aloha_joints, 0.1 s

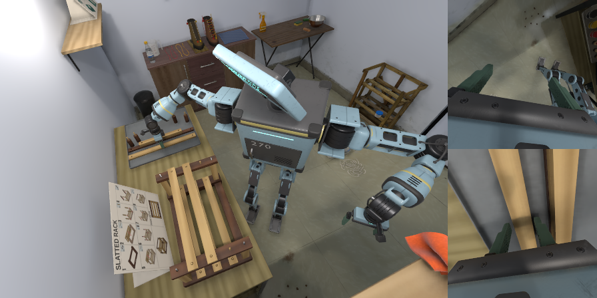R joints 112 121 -125 78 93 -61 2, 62 -755 34, 0 0 -100, -71 -70 0, 45. L joints 116 101 -116 134 -103 80 -145, 261 435 135, 0 0 -100, 0 -100 0, 110. Torso joints 483. Base. Camera 728 93 1084, -56 -31 -77, -38 92 -9
[2.021, 1.764, -2.033, 2.344, -1.794, 1.389, -2.535, 1.00, 1.954, 2.108, -2.177, 1.356, 1.627, -1.062, 0.043, 0.41, 0.483, 0.000, 0.000, 0.000]

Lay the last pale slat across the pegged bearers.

[2.020, 1.764, -2.033, 2.344, -1.794, 1.389, -2.535, 1.00, 1.978, 2.094, -2.227, 1.332, 1.635, -1.034, 0.035, 0.38, 0.483, 0.000, 0.000, 0.000]
